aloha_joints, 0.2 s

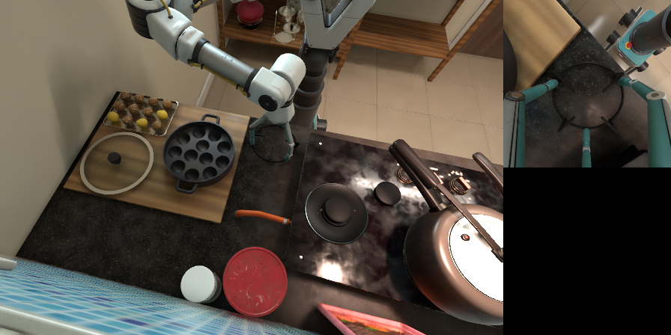R joints 101 48 -105 118 -91 79 150, 417 -132 17, 0 0 -100, -18 98 0, 138, tips 0 -73 201, 68 38 201, -65 36 201. Torso joints 287. Base. Camera 909 -160 759, -46 -4 -89, -13 99 2
[1.769, 0.840, -1.827, 2.067, -1.595, 1.383, 2.610, 0.79, 0.000, -0.073, 0.201, 0.068, 0.038, 0.201, -0.065, 0.036, 0.201, 0.287, 0.000, 0.000, 0.000]

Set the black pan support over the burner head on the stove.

[1.777, 0.844, -1.821, 2.071, -1.584, 1.391, 2.608, 0.70, 0.000, -0.057, 0.202, 0.041, 0.024, 0.203, -0.040, 0.023, 0.202, 0.287, 0.000, 0.000, 0.000]
